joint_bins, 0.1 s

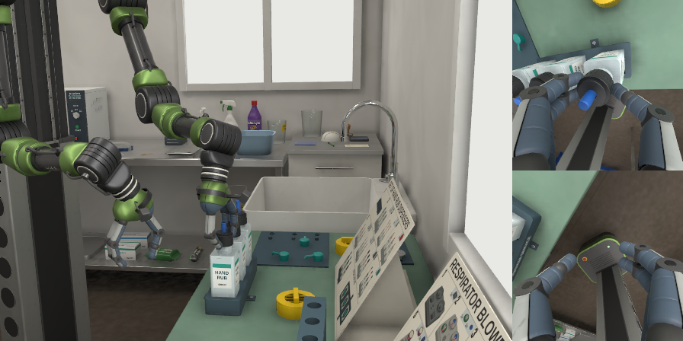R joints 5 -6 100 37 -80 108, 453 -188 163, 0 -1 -100, -42 -91 1, 56, tips 0 -37 145, 12 36 146, -12 36 147. L joints -26 29 59 20 -75 119, 578 -28 178, -3 29 -96, 10 -95 -29, 35, tips 0 26 145, 12 -26 147, -12 -26 147. Torso joints 836. Base. Camera 1266 -1051 592, -49 85 -20, 87 50 -2

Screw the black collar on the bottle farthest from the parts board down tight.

128 128 128 128 128 128 114 128 128 128 128 128 128 128 128 128 128 129 126 128 111 88 41 128 128 128 128 128 128 128 128 128 128 128 128 128
